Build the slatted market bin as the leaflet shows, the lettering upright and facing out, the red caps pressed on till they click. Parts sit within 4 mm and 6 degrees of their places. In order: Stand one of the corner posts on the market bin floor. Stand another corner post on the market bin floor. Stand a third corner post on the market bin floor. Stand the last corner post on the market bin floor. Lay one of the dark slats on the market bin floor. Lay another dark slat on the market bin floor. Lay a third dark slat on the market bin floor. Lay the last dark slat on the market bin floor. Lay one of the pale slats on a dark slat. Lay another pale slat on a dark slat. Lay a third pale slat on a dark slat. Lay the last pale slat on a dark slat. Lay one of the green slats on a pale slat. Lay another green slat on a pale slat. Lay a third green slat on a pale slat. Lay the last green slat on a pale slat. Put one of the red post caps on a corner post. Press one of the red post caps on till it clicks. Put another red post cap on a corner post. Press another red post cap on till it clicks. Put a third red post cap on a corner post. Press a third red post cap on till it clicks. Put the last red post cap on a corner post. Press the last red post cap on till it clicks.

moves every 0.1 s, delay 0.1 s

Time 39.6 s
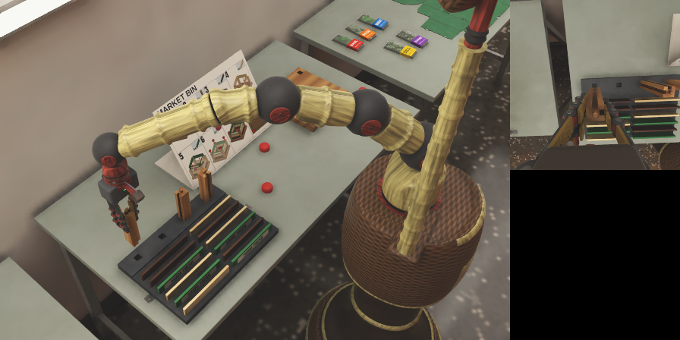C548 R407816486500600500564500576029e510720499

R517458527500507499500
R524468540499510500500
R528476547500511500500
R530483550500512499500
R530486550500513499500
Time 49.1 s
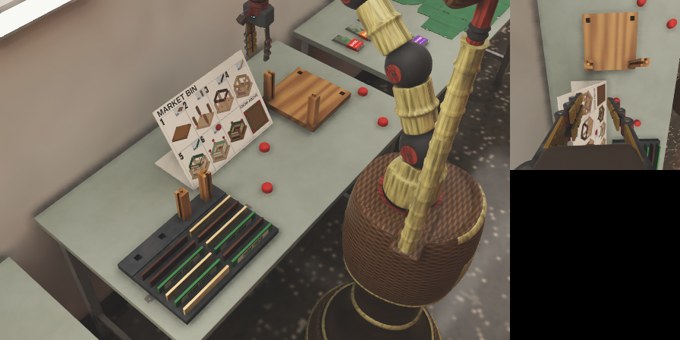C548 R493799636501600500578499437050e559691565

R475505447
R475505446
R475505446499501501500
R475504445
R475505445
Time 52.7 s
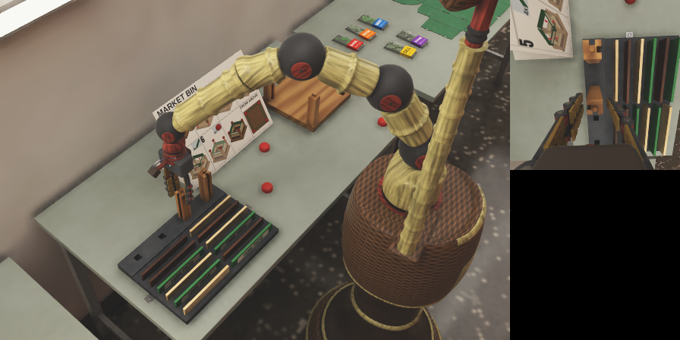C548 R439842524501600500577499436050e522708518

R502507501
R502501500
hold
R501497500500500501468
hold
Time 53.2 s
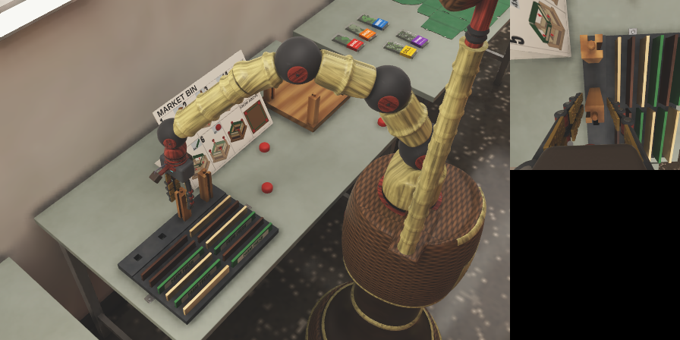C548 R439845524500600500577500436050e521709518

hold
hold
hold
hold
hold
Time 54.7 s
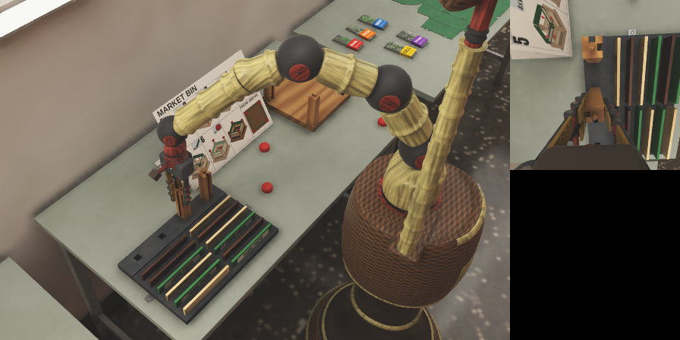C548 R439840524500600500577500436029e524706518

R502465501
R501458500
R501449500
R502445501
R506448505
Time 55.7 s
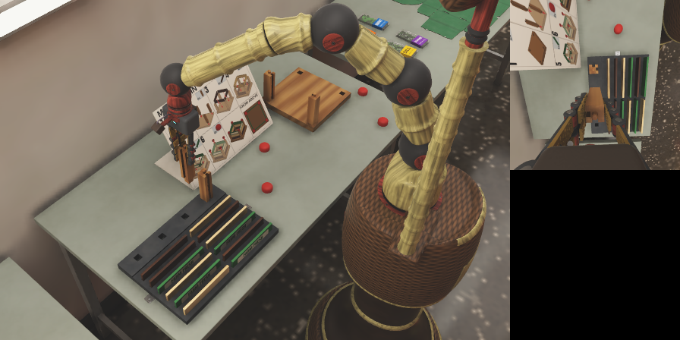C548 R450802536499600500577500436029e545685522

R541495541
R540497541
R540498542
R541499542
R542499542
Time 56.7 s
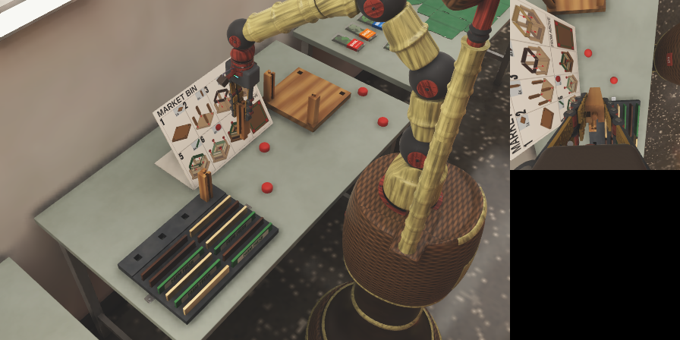C548 R489801577500600499577500436029e569676534

R541498542
R541498542
R541499543e508498516
R540499543501499499500
R540499542
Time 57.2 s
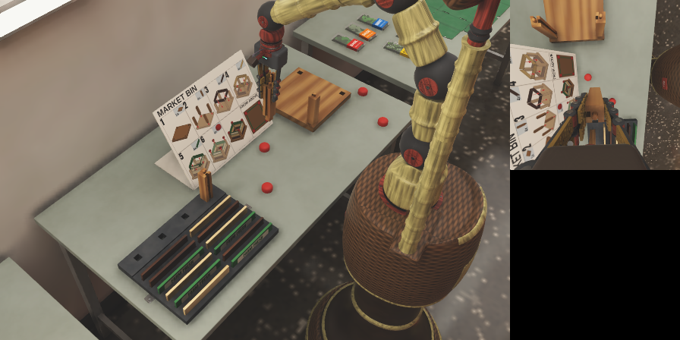C548 R509801599500600499577500436029e576675541

R541500541
R541499542
R541498542
R540498542
R540499542
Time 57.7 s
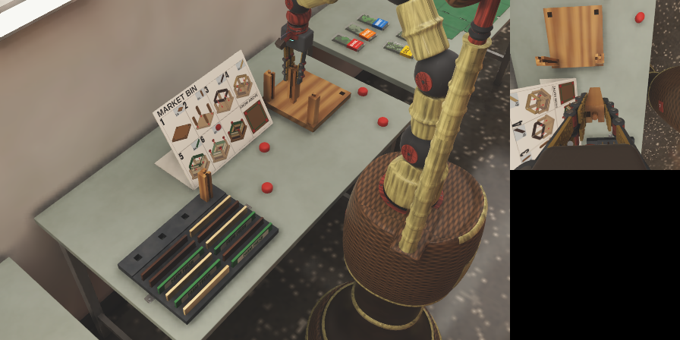C548 R530801620500600499577499437029e581676549

R540499542
R540499541
R540498541
R540499540
R540499541
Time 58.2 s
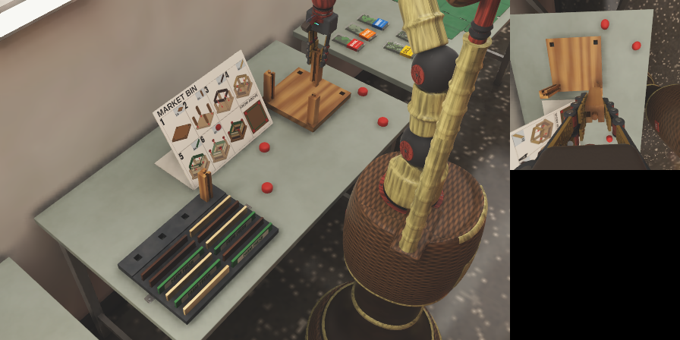C548 R552801644500600499577499437029e587679560

R540500541
R539503540
R537506538
R533510533
R528513528501500499500
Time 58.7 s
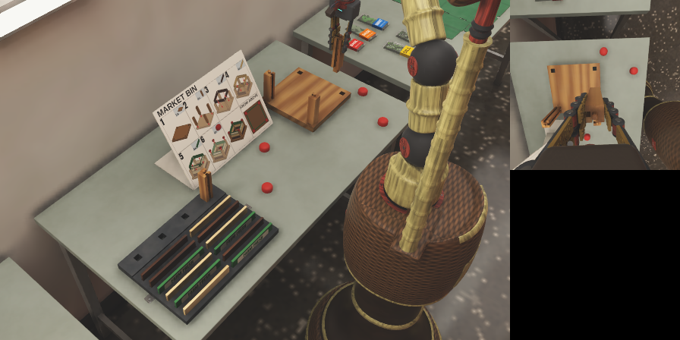C548 R569804663500600499577499437029e592686574

R520521520
R513528513
R506535506
R502537501
R500538498
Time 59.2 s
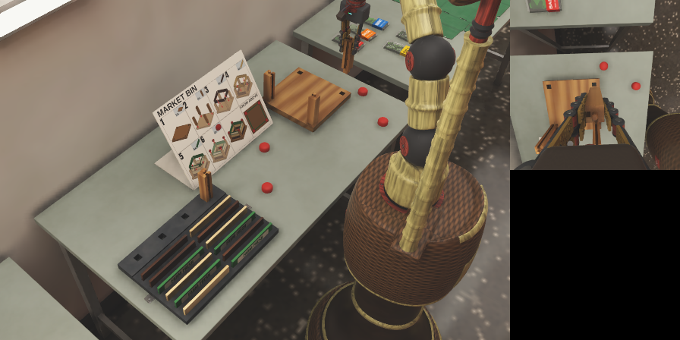C548 R577818671501600499577499437029e593695584

R500536498
R500530498
R500523498
R500513499
R500507498
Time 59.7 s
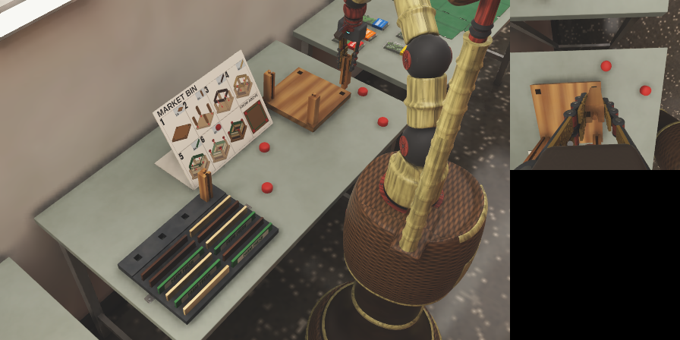C548 R577834671501600499577499437029e592701589

R500502499
hold
hold
hold
R501498498
hold
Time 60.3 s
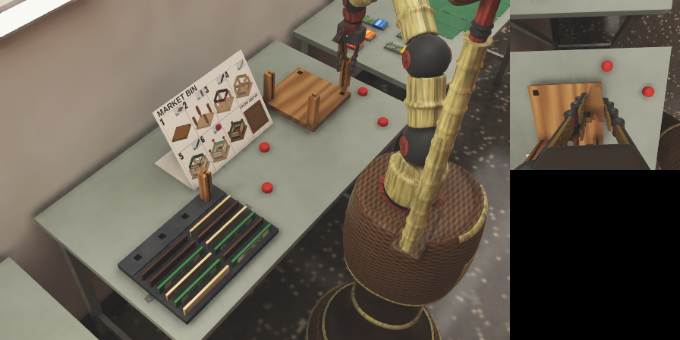C548 R577836671501600499577499437029e592702590

R500498496
hold
hold
R500498498
hold
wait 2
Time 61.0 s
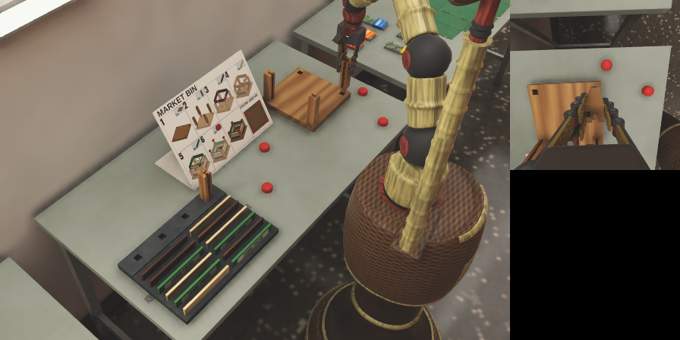C548 R577836670501600499577499437029e592701589

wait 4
R500501499
R499503499500499501500
R499504499
R500503500
R500503499
R500504499
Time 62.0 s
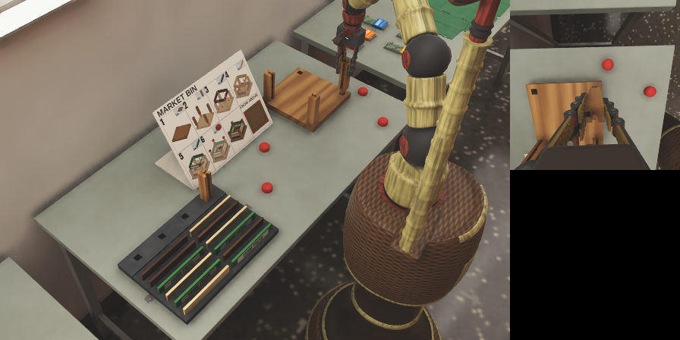C548 R577839671500600499578500437029e592703591

R500504498
R501505498
R501507498
R501509499
R501508499
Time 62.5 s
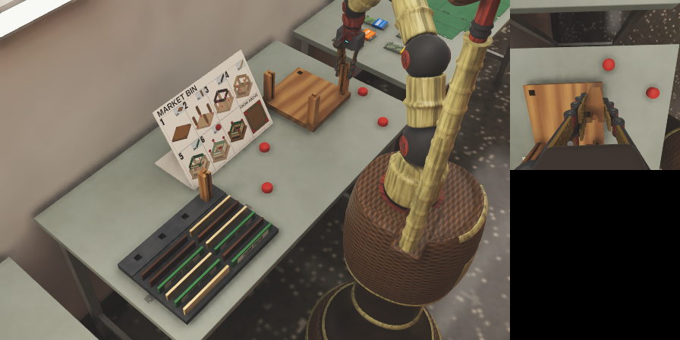C548 R577843671499600500578500437029e591705592

R501506499
R501502498
hold
hold
R501500498499500500515
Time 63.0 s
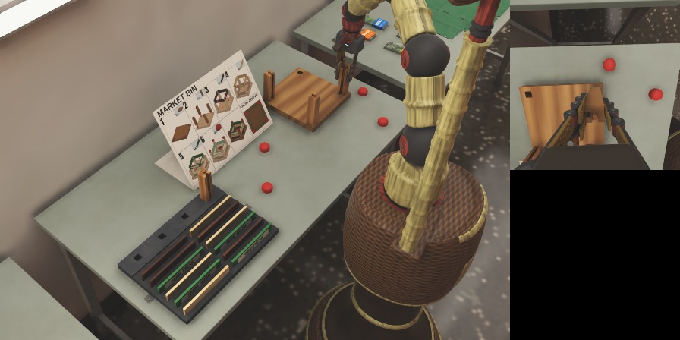C548 R577845671499600500578500437029e591706593

hold
hold
hold
hold
hold
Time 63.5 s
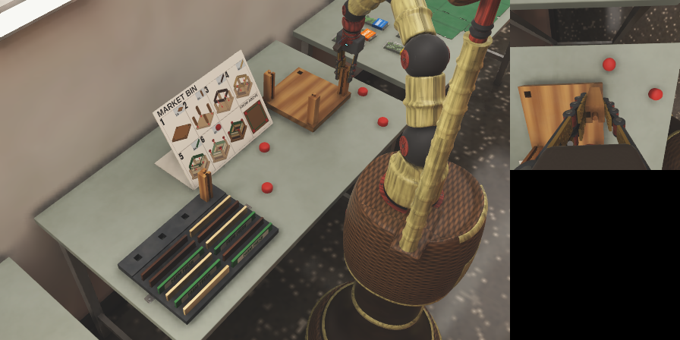C548 R577846670499600499578500437037e591707593

R500497499
hold
R500491499
R500481499
R500470499
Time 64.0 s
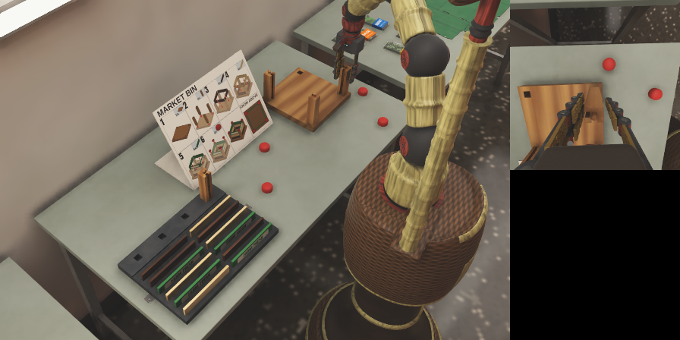C548 R577844671500600499578499437044e592705592

R500465498
R501462498
R501461498
R495461494
R486463485
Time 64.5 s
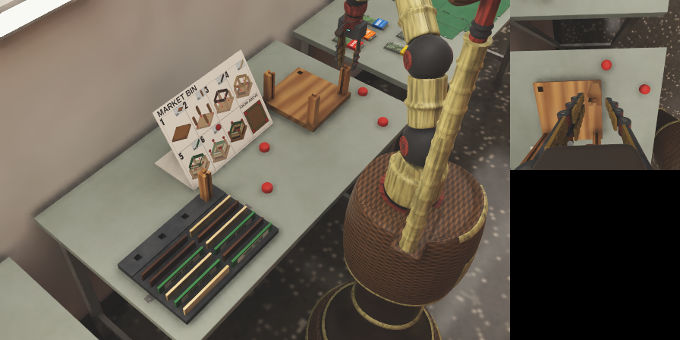C548 R576824670499600499578500437044e593696585

R476470473500500500506
R468478465
R463486459
R461491458
R460495458
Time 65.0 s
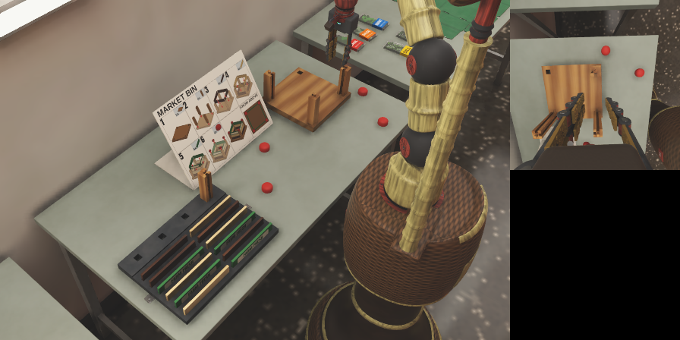C548 R560814653500600500578500437047e587686570

R461497458
R461498457
R461498457
R460498457
R460499458500501501500
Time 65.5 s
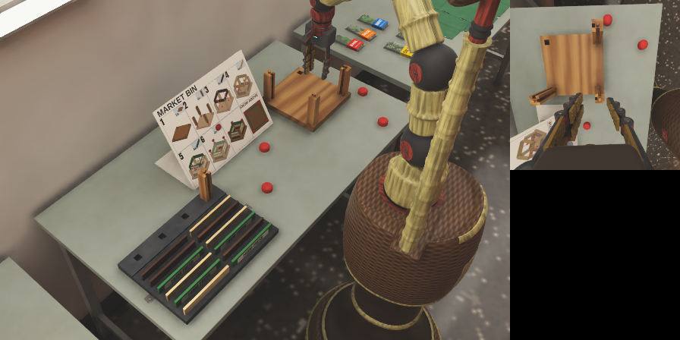C548 R542814634500600500578500437050e581681558

R460499458
R461499457
R460498457
R460498457
R460498458
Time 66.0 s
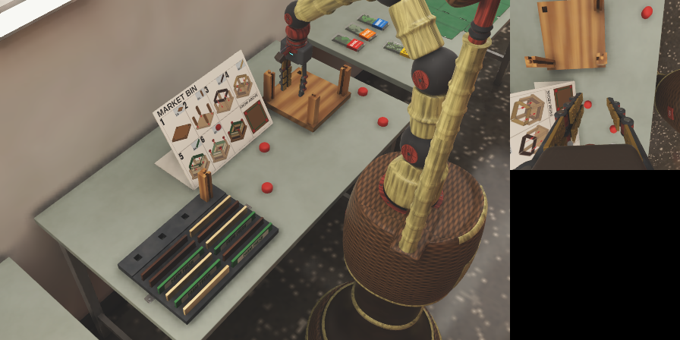C548 R519814610500600500577500437050e574679548

R461498458
R461499458
R460499458
R460499458
R460498459
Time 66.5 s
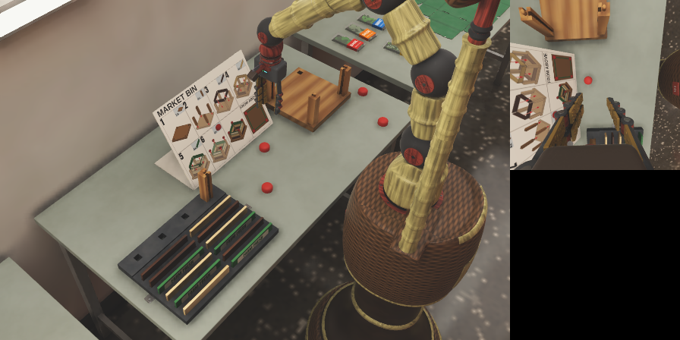C548 R499814589500600501577500437050e566679540

R461498459499501501500
R461498459
R461499458
R460499459
R461500459
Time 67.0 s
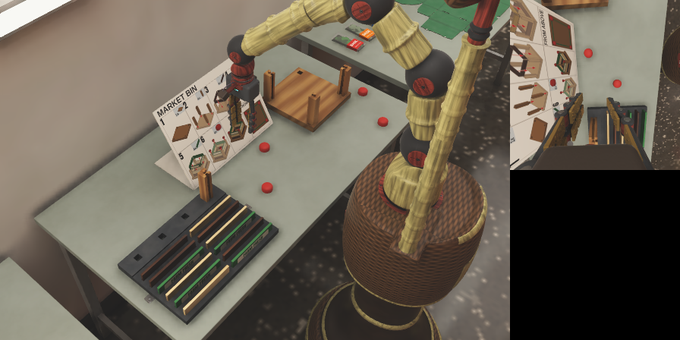C548 R481814570500600500577500436050e557682533

R461501459
R463504461
R465507464
R470512469
R475516474
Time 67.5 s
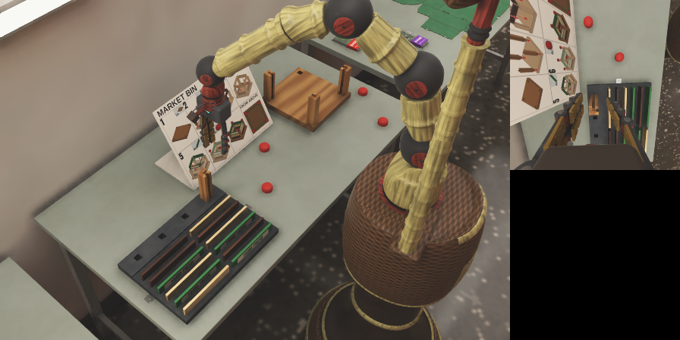C548 R460817548500600500577500436050e544688527

R483520482
R491520490
R498516497
R501511500
R501505501
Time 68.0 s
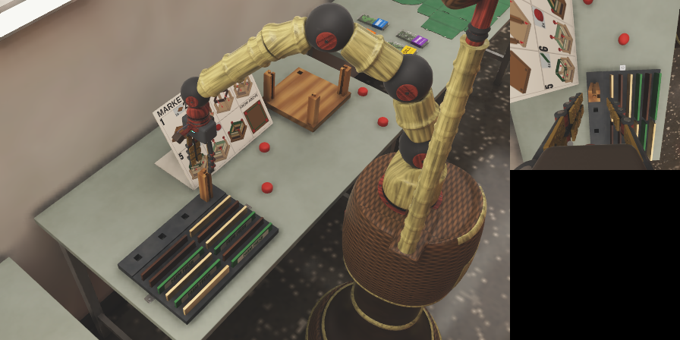C548 R455826543500600500577500436050e537693526

hold
hold
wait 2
R502498501
R502498502
R502498503
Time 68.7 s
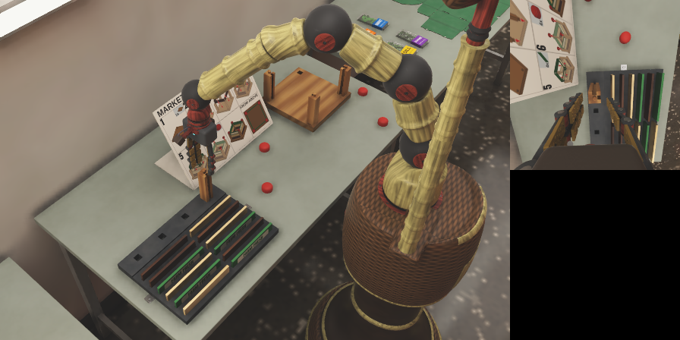C548 R455828543500600500577500436050e537693526

hold
hold
hold
R502509500
R502520501500500499500
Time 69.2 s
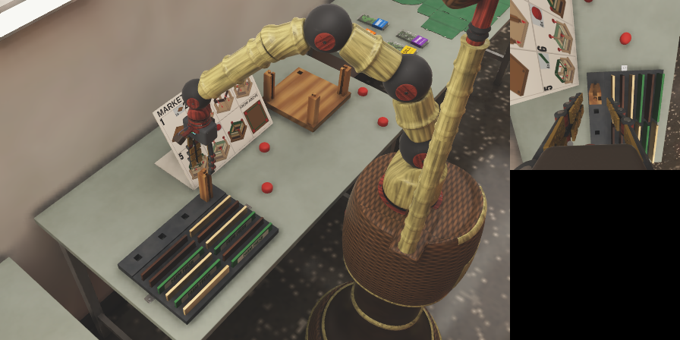C548 R455828543500600500577500436050e537694526

R502530501
R500531501
R502527501
R502519501
R502509500
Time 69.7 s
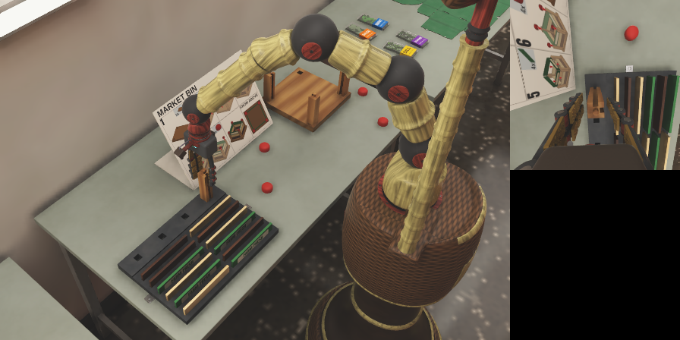C548 R455844544501600500577499436050e530701528

hold
hold
R502498501500500500468
hold
hold
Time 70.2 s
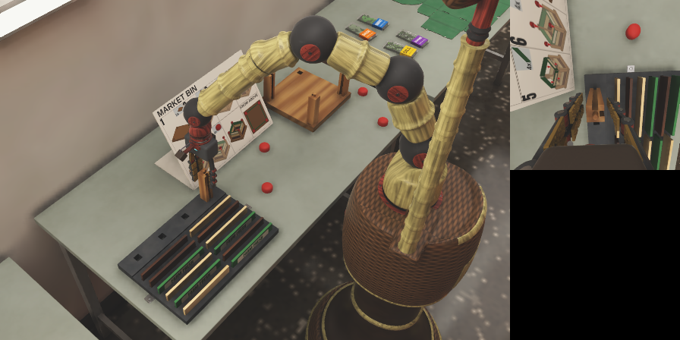C548 R455844544501600500577499436050e530702528

R501498500
hold
hold
hold
hold
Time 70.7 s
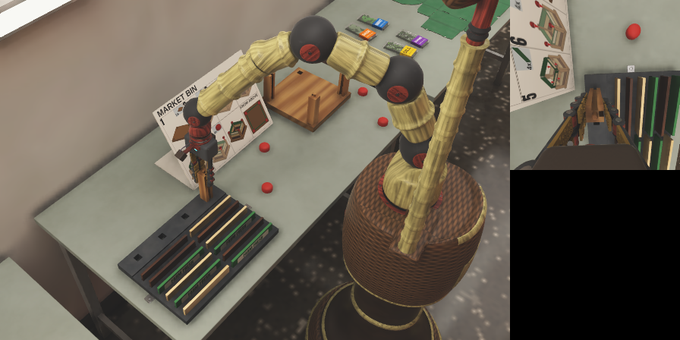C548 R455844544501600500577499436030e530702528

hold
hold
R501496500
R502488500
R502479500
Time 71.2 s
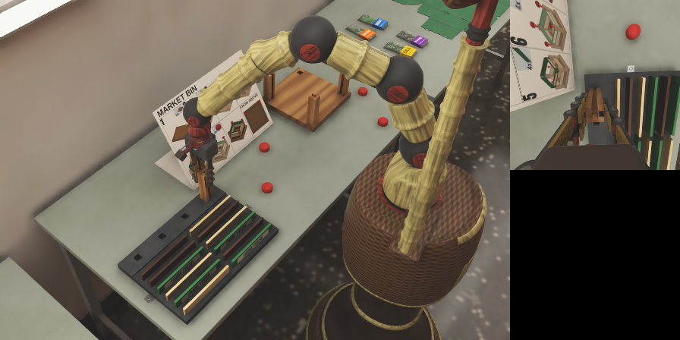C548 R455842544501600500577499436029e530701528

R502473500
R501470500
R500463501
R501457502
R504454506500502500500
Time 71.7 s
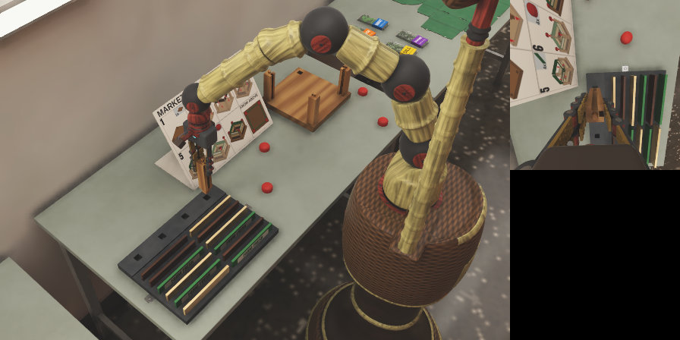C548 R455824544501600500577500436029e537693526

R509456512500504500500
R516463526500507500500
R522471540500511500500
R526479549499513500500
R527483551500514499500
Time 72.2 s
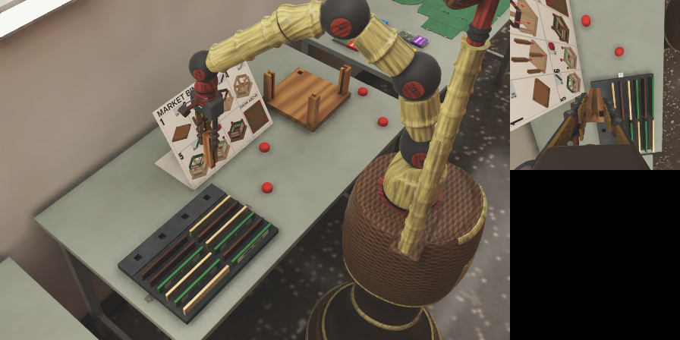C548 R464809561500600499565499424029e549685531

R528488551500514499500
R528490551501515499500
R529492551501515500500
R529492552501514500500
R529493552501514500500
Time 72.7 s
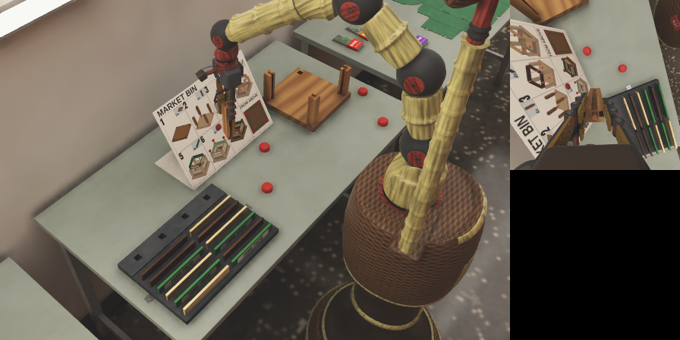C548 R478805587500600499543499410029e556683540

R529493552501514499500
R528493552501514499500
R528492551501514500500
R528492551501515500500
R529492551501515500500
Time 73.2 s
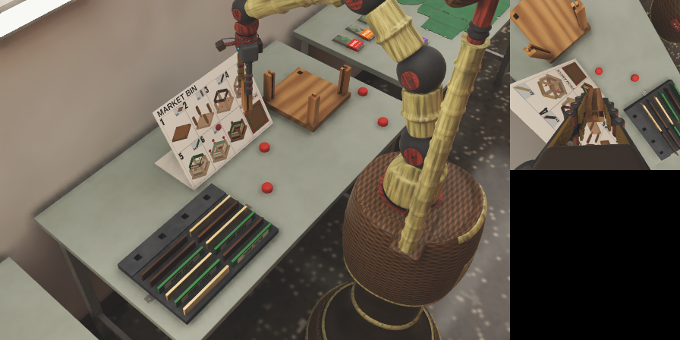C548 R492802614500600499518499402029e561684551

R529493551500514499500
R528493551500514500500
R528493551501515500500
R528492551501515500500
R528492550501514499500
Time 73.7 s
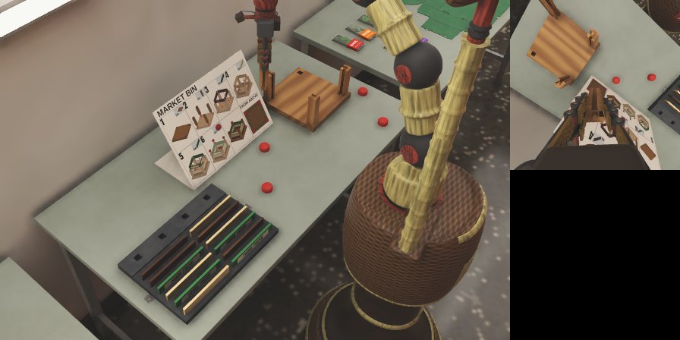C548 R504799638500600499495499400029e565687563

R528492550501514499500
R527492550501514500500
R527492550501515500500
R528492549501515500500
R528492549501514499500
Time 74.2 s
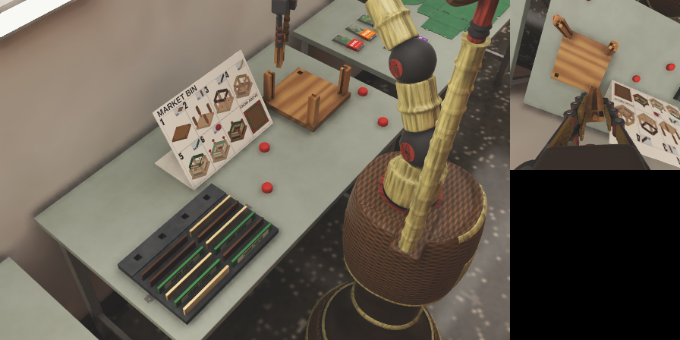C548 R518796665500600498469498405029e568695578

R528493549501514500500
R527495549501514500500
R527497549501514500500
R526500547501514500500
R523505541501512500500
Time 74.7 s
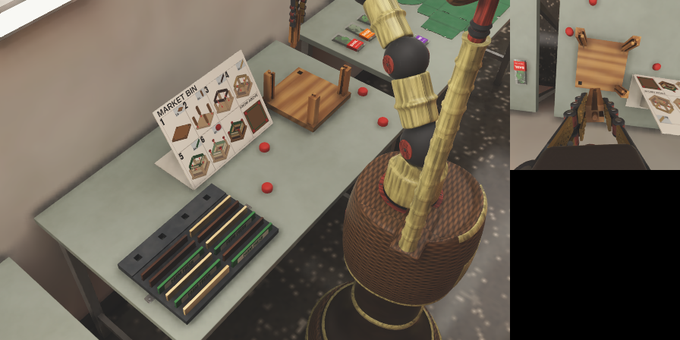C548 R533795694500600498444498417029e572709595

R519511533501510500500
R514520523501507499500
R509528513501505499500
R504535505
R501538500
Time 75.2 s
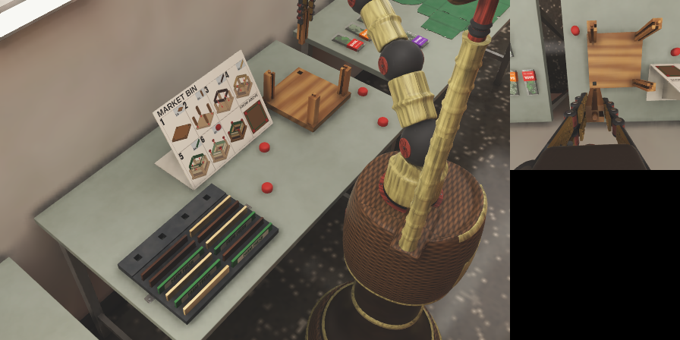C548 R538807703501600499437499423029e573722605

R500539498
R500539498
R500538498
R501536498
R501530498
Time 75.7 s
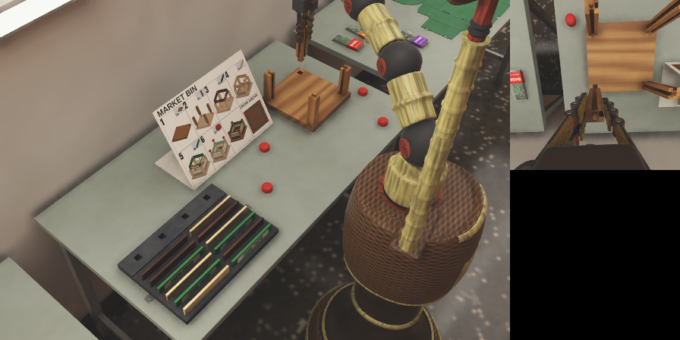C548 R538828703501600499437499422029e572730608

R501523498
R500513498
R500508497
hold
R501500498
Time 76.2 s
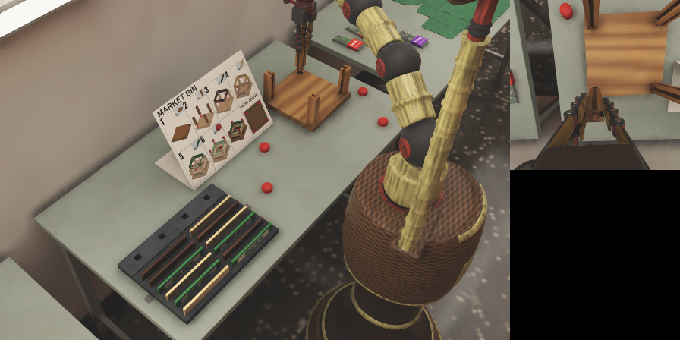C548 R538836703501600499437500422029e572733609

hold
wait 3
R500497497
R500497496
R500497496
hold
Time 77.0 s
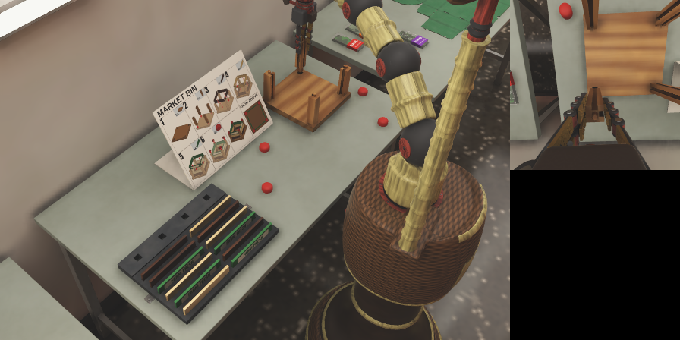C548 R538836703501600499437500422029e572733609

hold
R500498498
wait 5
R501500498
R502502498501500500500
R502504498
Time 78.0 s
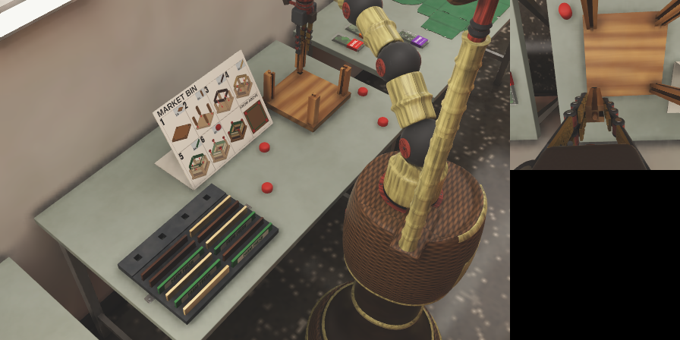C548 R538837702501600499437500422029e571733609

R501503498
R500503499
R500504499
R500507499
R500509499
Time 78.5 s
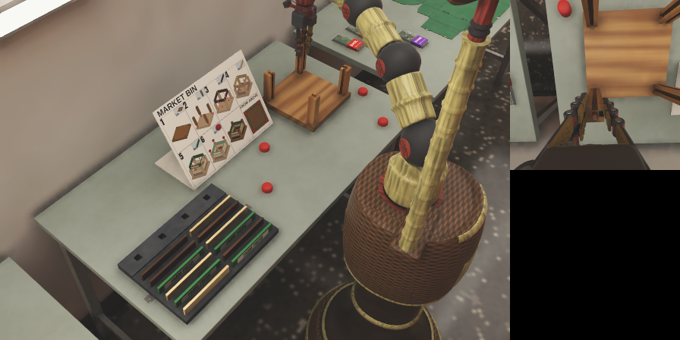C548 R538841703501600500437500422029e571735609

R501509499
R501506498
R500503498
R500499498
hold
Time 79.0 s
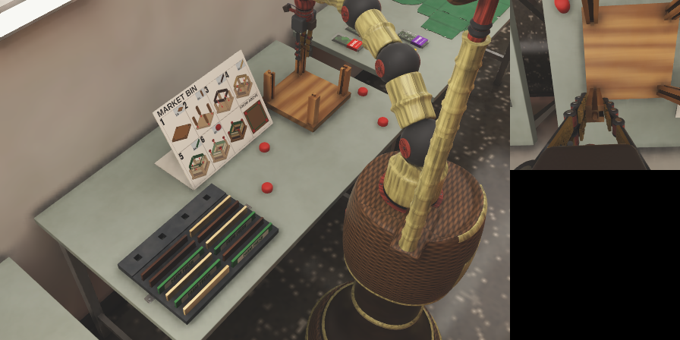C548 R538844703501600500437500422029e571737610

hold
R500499498500500500515
hold
hold
hold
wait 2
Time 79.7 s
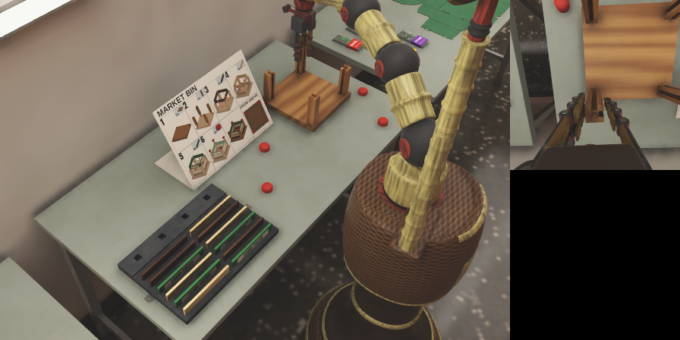C548 R538845703501600500437500422044e571737610

R501491498
R501480498
R501469499
R501463498
R501462497
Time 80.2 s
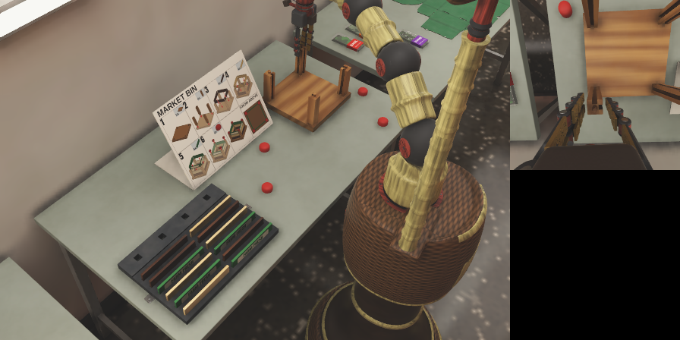C548 R538835703501600500437500422044e572731608

R500460497
R495462488500498500480
R487467475500495500500
R480476460500493500500
R476486451499491500500
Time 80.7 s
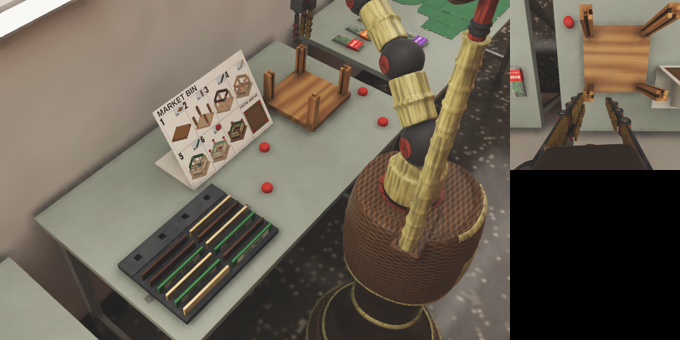C548 R533818694501600500441501419044e571717600

R474494448499490500500
R474499448499490500500
R473502448499490500500
R473503447499489500500
R473503447500489500500
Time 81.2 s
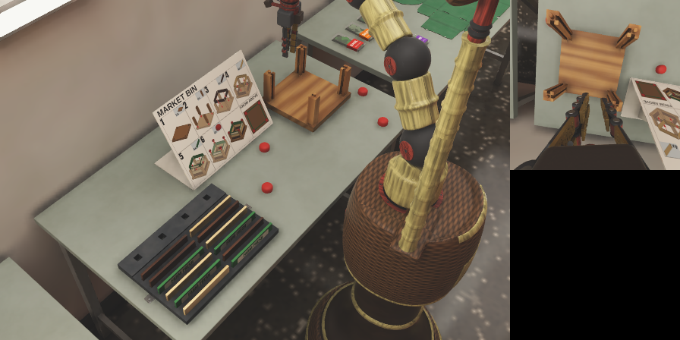C548 R520818668501600500457500410024e566703584

R474503447500490500500
R474503447499490500500
R474504448499490500500
R473504448499490501500
R473504447499490501500
